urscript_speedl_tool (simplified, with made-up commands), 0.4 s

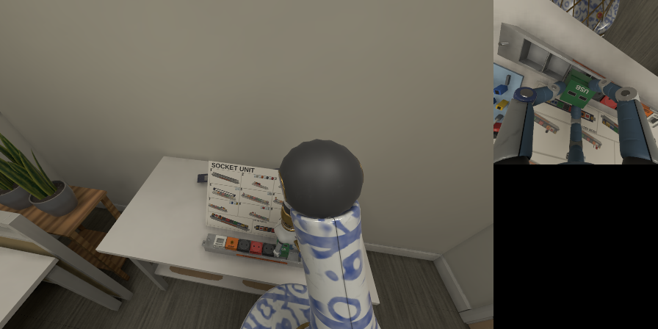R 136 710 323, -1 100 -1, -98 -1 17, 42, tips 0 -26 146, 27 16 147, -25 15 147. Base. Camera 812, 0 69 73, 100 0 0

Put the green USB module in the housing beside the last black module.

speedl(in_tool([-0.002, -0.001, 0.056, -0.01, 0.00, 0.00]), a=5)
rq_move(208)
set_thumb([0.000, 0.000, 0.000])
set_index([0.000, 0.000, 0.000])
set_middle([0.000, 0.000, 0.000])
set_base([0.000, 0.000, 0.000])
